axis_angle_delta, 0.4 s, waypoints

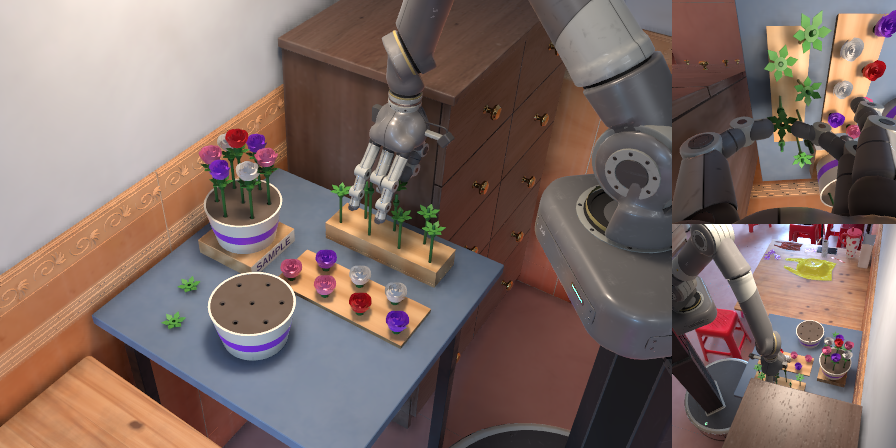R 287 -408 941, 4 4 -100, 73 68 5, 20, tips 0 -25 158, 30 95 176, 0 19 160, -30 95 176. Base. Camera 574 713 1827, -11 -75 -65, -99 15 0

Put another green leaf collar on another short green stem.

position: 0.1 0.0 -1.9; rotation: -0.79 -0.60 0.08 0.3; gripper: 0.6; thumb: 0.0 0.6 -0.3; index: 0.0 0.0 0.0; middle: 0.0 -0.9 -0.4; ring: 0.0 0.0 0.0
base: 0.0 0.0 0.0
